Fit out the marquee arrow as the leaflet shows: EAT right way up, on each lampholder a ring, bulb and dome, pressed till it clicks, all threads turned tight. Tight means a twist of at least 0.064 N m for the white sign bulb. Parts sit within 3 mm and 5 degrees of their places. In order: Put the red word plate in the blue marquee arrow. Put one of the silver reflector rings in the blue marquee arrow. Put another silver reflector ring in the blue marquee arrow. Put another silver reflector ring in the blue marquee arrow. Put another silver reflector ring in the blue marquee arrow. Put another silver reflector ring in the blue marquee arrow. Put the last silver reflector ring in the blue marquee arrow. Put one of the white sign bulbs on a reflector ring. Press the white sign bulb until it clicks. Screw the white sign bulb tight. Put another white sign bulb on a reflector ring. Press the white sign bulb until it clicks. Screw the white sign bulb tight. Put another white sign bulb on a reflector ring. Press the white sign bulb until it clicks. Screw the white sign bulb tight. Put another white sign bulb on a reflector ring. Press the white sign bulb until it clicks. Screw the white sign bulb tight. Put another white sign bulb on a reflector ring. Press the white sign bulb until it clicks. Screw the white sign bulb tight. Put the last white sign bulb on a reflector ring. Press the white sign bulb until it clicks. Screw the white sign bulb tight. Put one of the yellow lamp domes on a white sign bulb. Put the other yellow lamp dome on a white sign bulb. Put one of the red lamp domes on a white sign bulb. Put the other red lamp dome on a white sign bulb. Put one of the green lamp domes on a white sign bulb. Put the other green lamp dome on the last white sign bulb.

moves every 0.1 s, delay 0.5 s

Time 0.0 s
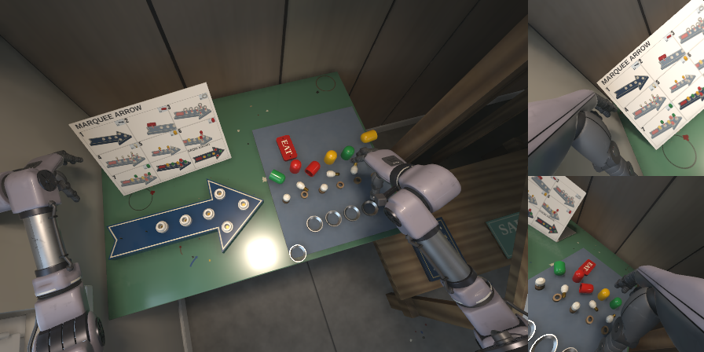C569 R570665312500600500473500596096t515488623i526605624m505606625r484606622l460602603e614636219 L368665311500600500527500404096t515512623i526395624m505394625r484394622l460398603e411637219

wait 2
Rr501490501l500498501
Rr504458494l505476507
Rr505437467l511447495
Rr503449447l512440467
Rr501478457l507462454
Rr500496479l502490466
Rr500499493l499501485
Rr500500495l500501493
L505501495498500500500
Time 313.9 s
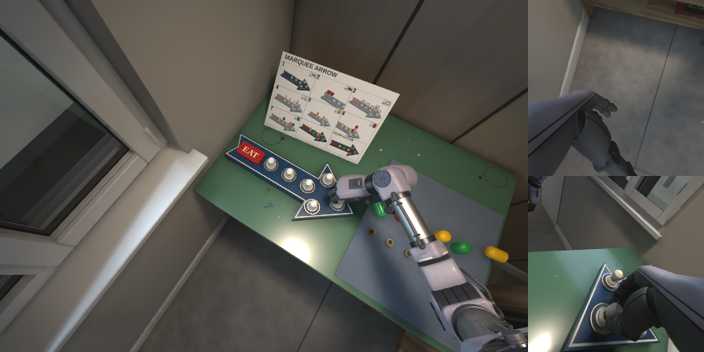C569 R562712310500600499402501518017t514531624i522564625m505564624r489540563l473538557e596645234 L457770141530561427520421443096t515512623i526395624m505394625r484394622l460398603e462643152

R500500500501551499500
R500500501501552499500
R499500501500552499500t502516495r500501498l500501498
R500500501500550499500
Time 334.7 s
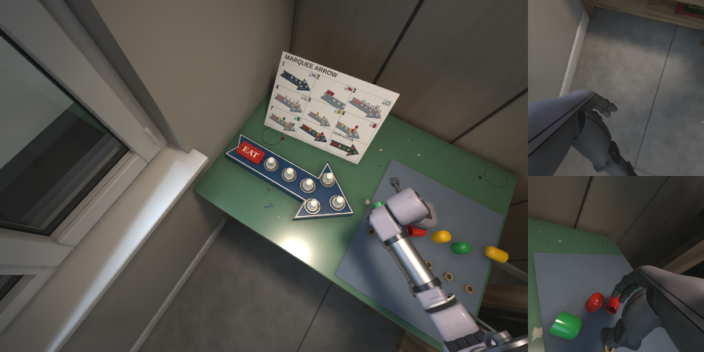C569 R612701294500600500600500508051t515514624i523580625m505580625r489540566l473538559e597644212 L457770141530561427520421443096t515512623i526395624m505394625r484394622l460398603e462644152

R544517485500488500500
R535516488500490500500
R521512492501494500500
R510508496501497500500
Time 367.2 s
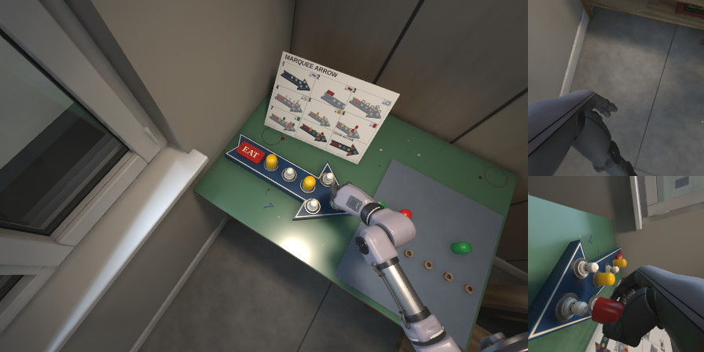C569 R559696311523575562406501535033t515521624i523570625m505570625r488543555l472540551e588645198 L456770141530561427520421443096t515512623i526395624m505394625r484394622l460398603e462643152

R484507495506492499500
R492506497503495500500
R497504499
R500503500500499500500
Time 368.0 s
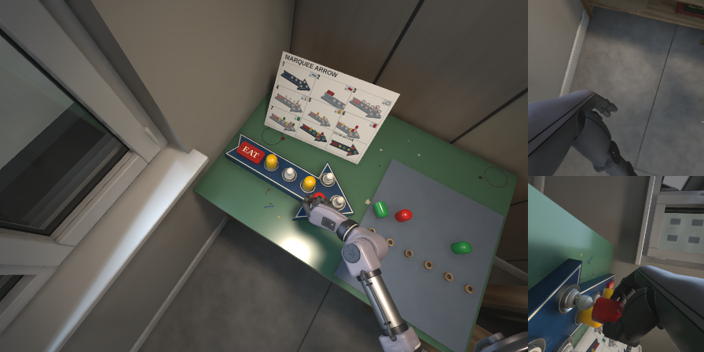C569 R540700306504555584400500505033t515521624i523570625m505570625r488543555l472540551e576646191 L456770141530561427520421442096t515512623i526395624m505394625r484394622l460398603e462643152

R499513500499500500500
R499519500497500500500
R499522500497500501500
R500520499498500501500
R500516499
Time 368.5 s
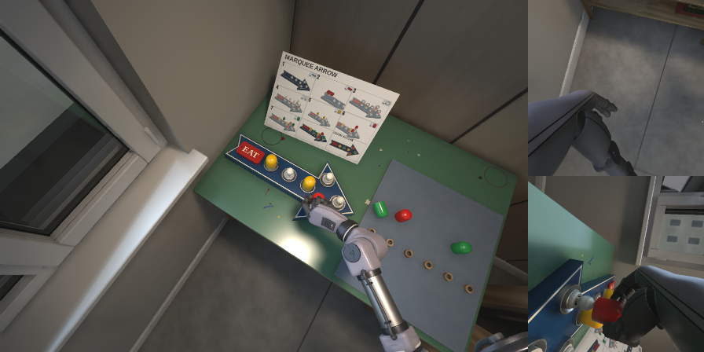C569 R540700306504555584400500504033t515521624i523570625m505570625r488543555l472540551e576646191 L457770141530561427520421442096t515512623i526395624m505394625r484394622l460398603e462644152

R500512499
R501510498
R502508497
R502508495
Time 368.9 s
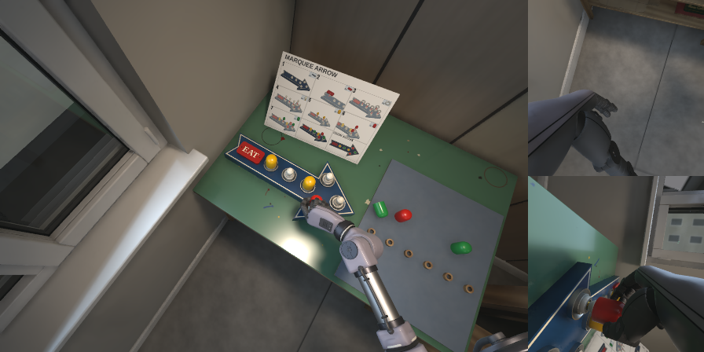C569 R539708306503557582400500504033t515521624i523570625m505570625r488543555l472540551e575648194 L456770141530561427520421442096t515512623i526395624m505394625r484394622l460398603e462644152

R502510494
R502512493
R503512492t505532490m500483494
R503513491
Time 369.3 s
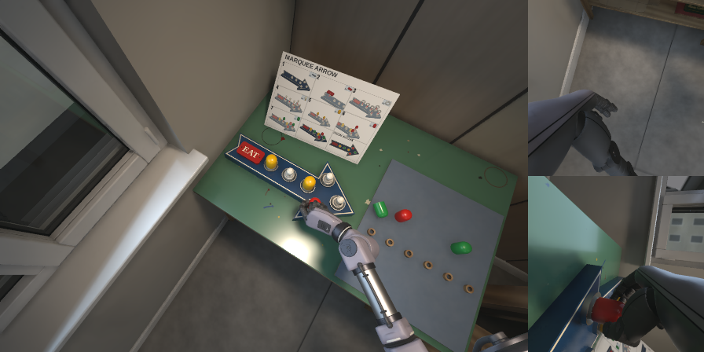C569 R539713306503558582400499504033t515521624i523570625m505570625r488543555l472540551e575648195 L456770141530561427520421442096t515512623i526395624m505394625r484394622l460398603e462643152

hold
hold
R503512491497499498500
hold
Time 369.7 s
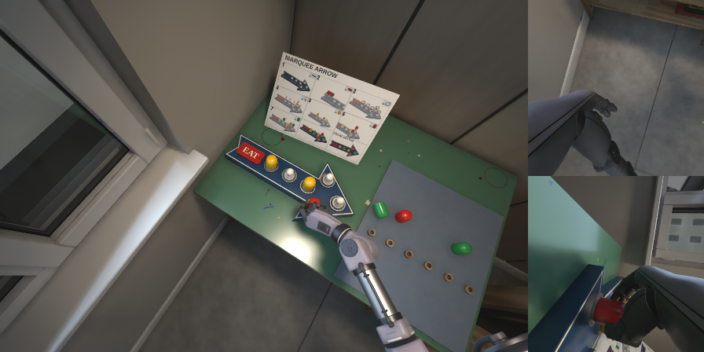C569 R539714306503556583400498505033t512522624i523570625m505571625r488543555l472540551e576648195 L456771141530561427520421442096t515512623i526395624m505394625r484394622l460398603e462644152

hold
R503509493
R502507494
R502503497
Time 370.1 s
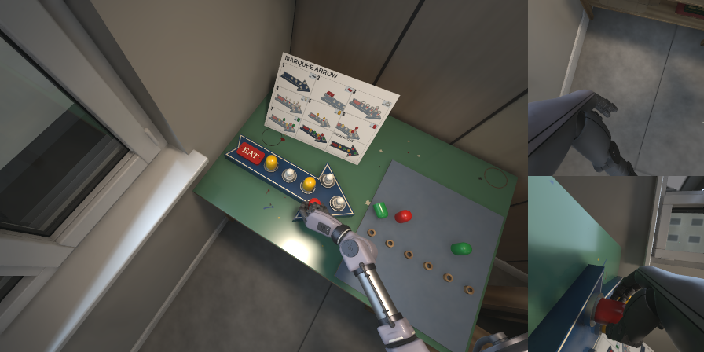C569 R539715306503556583400498505033t510522624i523570625m505571625r488543555l472540551e576648195 L456771141530561427520421442096t515512623i526395624m505394625r484394622l460398603e462644152

R501499499
R501497500
R501496500
R501496500
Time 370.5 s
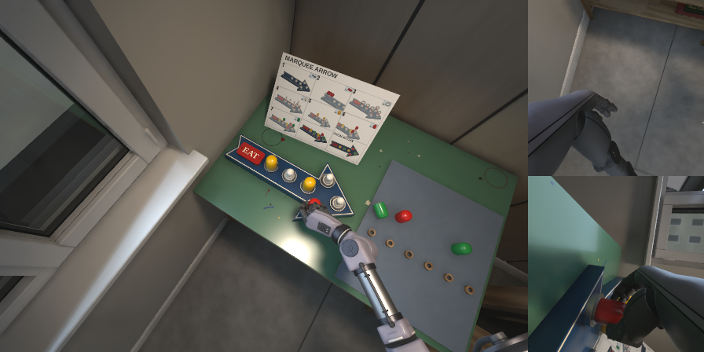C569 R539715306502557582400498504033t510522624i523570625m505571625r488543555l472540551e576648195 L456771141530561427520421442096t515512623i526395624m505394625r484394622l460398603e462644152

hold
Rt503531490
hold
Rt502524494i499487497m500487496
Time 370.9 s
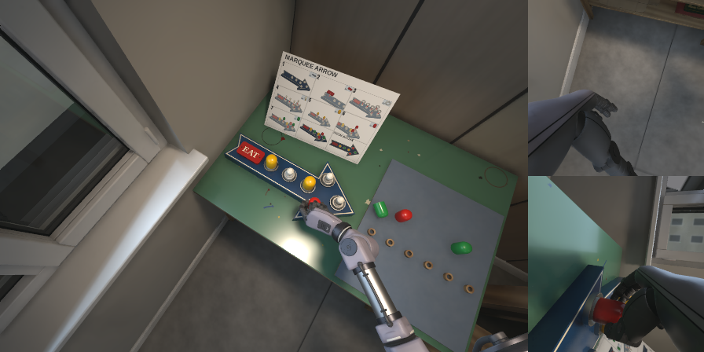C569 R539714306503558581400499504033t512522624i523570625m505571626r488543555l472540551e575648196 L456770141530561427520421442096t515512623i526395624m505394625r484394622l460398603e462643152

R500499500t501508499i500495499m500495499
R500500500t500499500i500501500m500501500
hold
R501500500i500501500m500501500
Rt500500499i500501500m500501500
Rt500498500i500503500m500503500
Rt501494500i501506500m500506499r500499503l500499502
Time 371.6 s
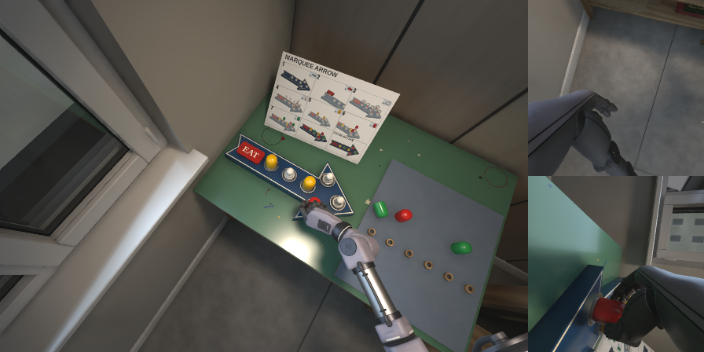C569 R539714306503558581400500504034t513521624i523570626m505571626r488543555l472540551e575648196 L456770141530561427520421443096t515512623i526395624m505394625r484394622l460398603e462643152

Rt502492500i501508499m500508499r500499505l501498505
Rt502495500i501505499m500505499r500499505l501498506
Ri500502500m500502500r500499505l500498505
Rr500499505l500499504
R500494500t500501500r500499504
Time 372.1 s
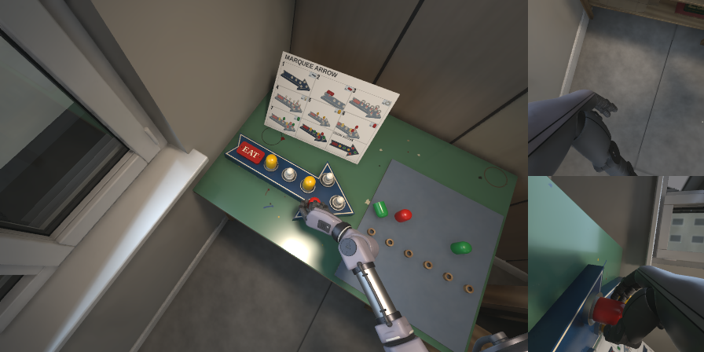C569 R539714306503558581400500504041t513519624i523574626m505575626r488543555l472540551e575648196 L457770141530561427520421442096t515512623i526395624m505394625r484394622l460398603e462643152

R500485500r500499503
R501475500r500499502l500500501
R503467499499500500500
R512466500496499500500
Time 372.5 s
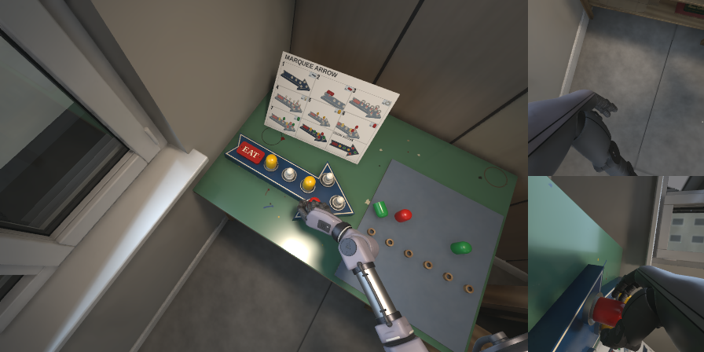C569 R539714306503558581400500504053t515513624i524580625m505581625r488542562l473538557e575648196 L457770141530561427520421442096t515512623i526395624m505394625r484394622l460398603e462643152

R523468500493498500500
R536473500489497500500
R546479499485496500500
R552486500483495500500
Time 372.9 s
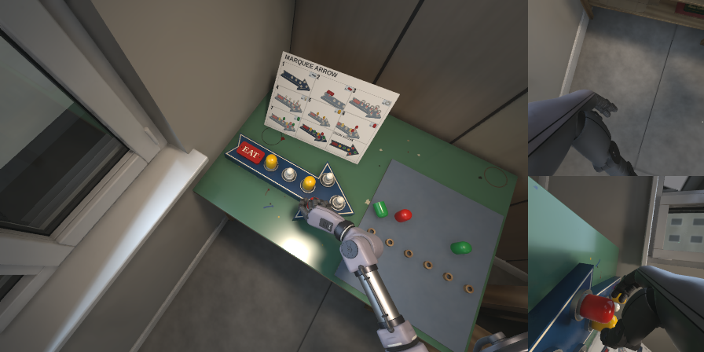C569 R539706306503558581400499504052t515513624i523580625m505581625r489540566l473537559e575648194 L456770141530561427520421443096t515512623i526395624m505394625r484394622l460398603e462644152

R552493500483495500500
R554499500482495499500
R555504500482495499500
R555506500482495498500
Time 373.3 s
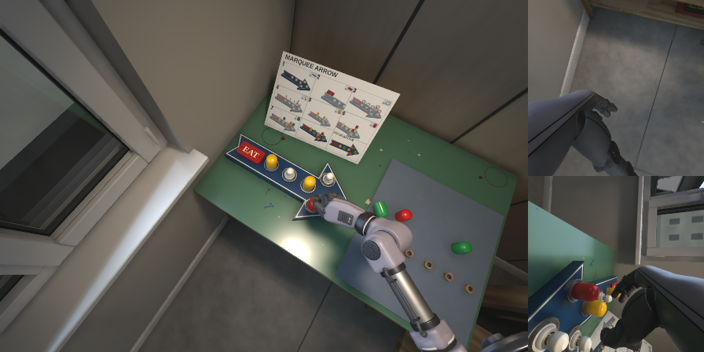C569 R551693305500569573400500500052t515513624i523580625m505581625r489540566l473537560e592642195 L456770141530561427520421443096t515512623i526395624m505394625r484394622l460398603e462643152

R554508501482495497500
R553512501483495498500
R551515500483495498500
R549520499483495498500
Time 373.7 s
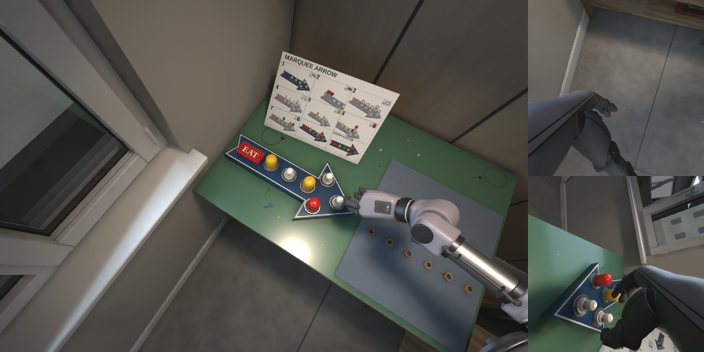C569 R574692304496585552400500493052t515513624i523580625m505581625r489540566l473537560e629616215 L457770141531561427520421442096t515512623i526395624m505394625r484394622l460398603e462643152

R547526500484495497500
R540529499486496497500
R535530498487497497500
R523524498490497497500
